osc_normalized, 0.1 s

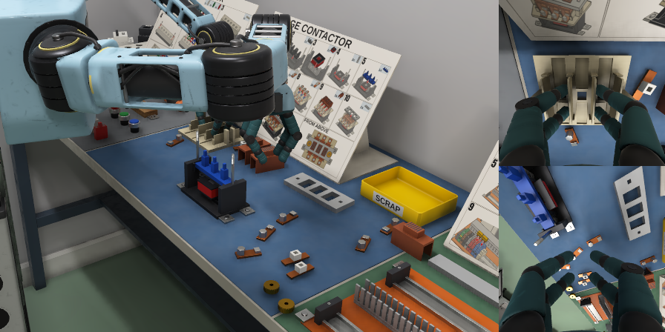R 422 -185 144, -2 -13 -99, 99 -10 0, 22, tips 18 -19 131, 19 19 131, -19 19 131, -19 -19 131. L 433 204 30, 0 0 -100, 29 -96 0, 33, tips 19 25 131, 19 -25 131, -19 -25 131, -19 25 131. Base. Camera 8 -1178 681, 31 83 -47, 94 -34 3

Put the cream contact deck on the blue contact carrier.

[0.099, -0.138, -0.058, -0.040, 0.021, -0.139, 0.61, 0.000, 0.000, 0.000, 0.000, 0.000, 0.000, 0.000, 0.000, 0.000, 0.000, 0.000, 0.000, 0.001, -0.001, 0.044, 0.000, 0.000, 0.000, 0.72, 0.000, -0.043, -0.027, 0.000, 0.059, -0.051, 0.000, 0.065, -0.051, 0.000, -0.061, -0.052, 0.000, 0.000, 0.000]
